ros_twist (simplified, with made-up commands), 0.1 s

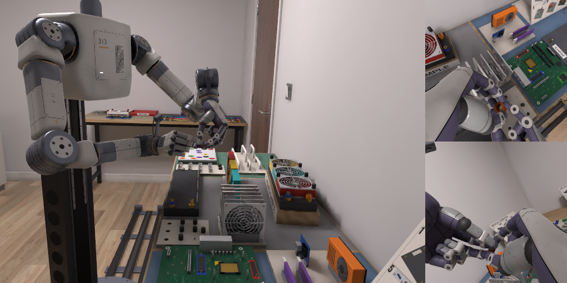R 495 -47 1071, 94 29 -15, 33 -81 49, 5, tips 15 34 124, 15 62 125, 6 45 63, -10 42 56, -22 42 51. L 505 -40 1078, -27 -58 -77, -90 -12 41, 11, tips 15 -33 124, 24 -58 126, 7 -59 125, -10 -40 60, -21 -40 54. Base. Camera 888 -906 1299, -37 90 -22, 92 39 3

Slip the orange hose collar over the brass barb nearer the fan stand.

right_twist: {linear: {x: 0.000, y: 0.000, z: 0.000}, angular: {x: 0.00, y: 0.00, z: 0.00}}
right_gripper: {position: 0.000}
right_thumb: {thumb_x: 0.010, thumb_y: -0.070, thumb_z: 0.020}
right_index: {index_x: -0.010, index_y: 0.050, index_z: 0.020}
right_middle: {middle_x: 0.000, middle_y: 0.000, middle_z: 0.000}
right_ring: {ring_x: 0.000, ring_y: 0.000, ring_z: 0.000}
right_little: {little_x: 0.000, little_y: 0.000, little_z: 0.000}
left_twist: {linear: {x: 0.000, y: 0.000, z: 0.000}, angular: {x: 0.00, y: 0.00, z: 0.00}}
left_gripper: {position: 0.000}
left_thumb: {thumb_x: 0.000, thumb_y: 0.000, thumb_z: 0.000}
left_index: {index_x: 0.000, index_y: 0.000, index_z: 0.000}
left_middle: {middle_x: 0.000, middle_y: 0.000, middle_z: 0.000}
left_ring: {ring_x: 0.001, ring_y: -0.009, ring_z: -0.017}
left_little: {little_x: -0.003, little_y: -0.008, little_z: -0.013}
cmd_vel: {linear: {x: 0.000, y: 0.000}, angular: {z: 0.00}}
